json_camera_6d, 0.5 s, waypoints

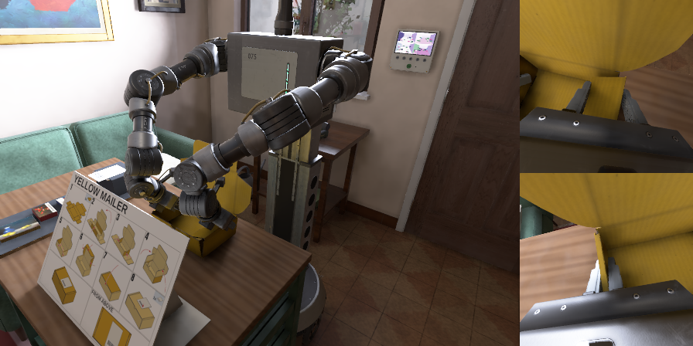R -274 119 1053, 35 45 82, 81 30 -51, 9. L -110 146 943, 20 36 91, 83 44 -35, 54. Base. Camera 629, 4 -89 -46
{"right": {"position": [-0.274, 0.119, 1.053], "rotation": [0.474, -0.842, 0.256, 0.807, 0.299, -0.509], "gripper": 0.009}, "left": {"position": [-0.110, 0.146, 0.943], "rotation": [0.525, -0.824, 0.213, 0.828, 0.436, -0.352], "gripper": 0.054}, "base": [0.000, 0.000, 0.000]}

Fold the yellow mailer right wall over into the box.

{"right": {"position": [-0.271, 0.127, 1.059], "rotation": [0.463, -0.852, 0.246, 0.812, 0.296, -0.503], "gripper": 0.006}, "left": {"position": [-0.117, 0.163, 0.947], "rotation": [0.524, -0.824, 0.215, 0.828, 0.434, -0.353], "gripper": 0.051}, "base": [0.000, 0.000, 0.000]}
